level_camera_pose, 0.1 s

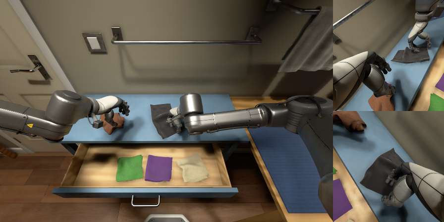R 44 571 413, 7 99 -16, -39 17 90, 39, tips 14 23 134, 25 77 135, 6 78 135, -11 79 132. L -196 460 384, 7 99 13, -46 14 -88, 47, tips 13 -19 134, 25 -82 135, 7 -82 135, -11 -83 131. Base. Head 0 47. Camera 1413, 0 73 68, 100 0 0
R511643353507599484461517590039t500500500i500500500m500500500r500500500 L451615346507599513454514412047t500500500i500500500m500500500r500500500 B500500500 E500500

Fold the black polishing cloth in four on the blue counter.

R510643351506599484465517592039t500499500r500501500 L451615346507599513454514412046 E499500
